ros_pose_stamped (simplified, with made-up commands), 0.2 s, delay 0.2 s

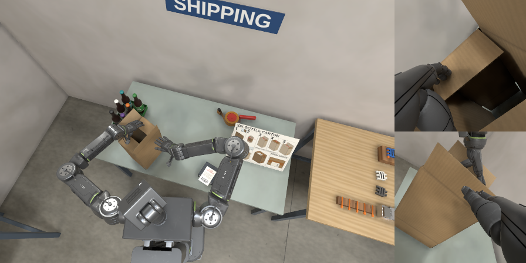R 419 36 1117, 3 4 -100, 63 77 5, 23, tips 47 87 63, 23 120 81, 4 126 89, -15 122 82, -33 103 71. L 548 248 1056, -1 1 -100, -83 56 2, 81, tips 13 32 88, 17 -110 90, 4 -110 91, -11 -111 88, -26 -105 69. Base. Camera -2 -153 2370, 40 1 -91, 4 -100 0
right_pose: {position: {x: 0.4194, y: 0.0359, z: 1.1173}, orientation: {x: 0.335, y: 0.942, z: 0.026, w: 0.008}}
right_gripper: {position: 0.0234}
right_thumb: {thumb_x: 0.0467, thumb_y: 0.0872, thumb_z: 0.0628}
right_index: {index_x: 0.0225, index_y: 0.1200, index_z: 0.0811}
right_middle: {middle_x: 0.0036, middle_y: 0.1263, middle_z: 0.0890}
right_ring: {ring_x: -0.0149, ring_y: 0.1220, ring_z: 0.0818}
right_little: {little_x: -0.0331, little_y: 0.1032, little_z: 0.0711}
left_pose: {position: {x: 0.5481, y: 0.2484, z: 1.0556}, orientation: {x: 0.467, y: -0.884, z: -0.007, w: 0.004}}
left_gripper: {position: 0.0806}
left_thumb: {thumb_x: 0.0127, thumb_y: 0.0315, thumb_z: 0.0883}
left_index: {index_x: 0.0174, index_y: -0.1099, index_z: 0.0900}
left_middle: {middle_x: 0.0037, middle_y: -0.1102, middle_z: 0.0910}
left_ring: {ring_x: -0.0109, ring_y: -0.1108, ring_z: 0.0880}
left_little: {little_x: -0.0259, little_y: -0.1054, little_z: 0.0695}
base: {forward: 0.0000, left: 0.0000, turn_left: 0.000}

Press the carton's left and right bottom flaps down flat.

right_pose: {position: {x: 0.4421, y: 0.0686, z: 1.1106}, orientation: {x: 0.335, y: 0.942, z: 0.026, w: 0.007}}
right_gripper: {position: 0.0238}
right_index: {index_x: 0.0225, index_y: 0.1202, index_z: 0.0807}
right_middle: {middle_x: 0.0036, middle_y: 0.1294, middle_z: 0.0848}
right_ring: {ring_x: -0.0141, ring_y: 0.1213, ring_z: 0.0817}
left_pose: {position: {x: 0.5481, y: 0.2485, z: 1.0519}, orientation: {x: 0.467, y: -0.884, z: -0.009, w: 0.007}}
left_thumb: {thumb_x: 0.0126, thumb_y: 0.0305, thumb_z: 0.0903}
left_index: {index_x: 0.0180, index_y: -0.1097, index_z: 0.0893}
left_middle: {middle_x: 0.0041, middle_y: -0.1047, middle_z: 0.0941}
left_ring: {ring_x: -0.0109, ring_y: -0.1107, ring_z: 0.0880}
left_little: {little_x: -0.0261, little_y: -0.1063, little_z: 0.0694}
